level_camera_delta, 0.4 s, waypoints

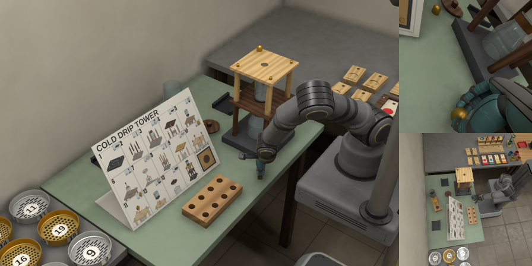R 202 1220 1264, -3 98 -17, 16 17 97, 13, tips 13 27 103, 20 52 105, 5 52 104. Base. Camera 1237, 0 63 77, 100 1 0

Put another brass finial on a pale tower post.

R500448499500498501487t502518494i498490497m500490497 B500500500
